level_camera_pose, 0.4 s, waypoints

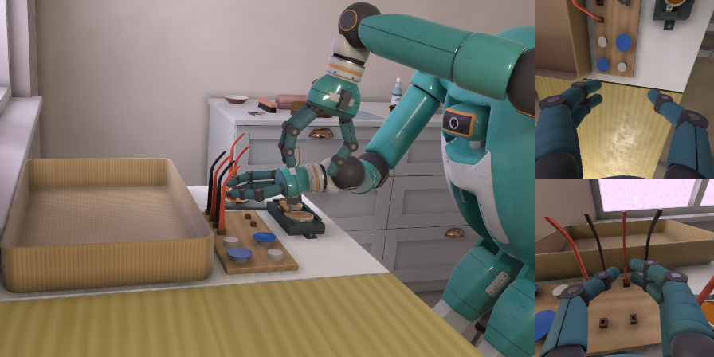R -39 358 1137, -97 17 -20, -20 -1 98, 14, tips 0 -16 145, 12 15 146, -12 15 146. L 92 247 973, -25 97 -4, 92 25 29, 64, tips 0 41 145, 12 -40 146, -12 -40 147. Base. Camera 432, 2 28 96, 100 -7 0
R490590534403517480480499598014t500500500i500500500m500500500 L523562493475597496592525529064t500500500i500500500m500500500 B500500500

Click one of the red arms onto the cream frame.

R482592533403517481481500598014 Li500499500
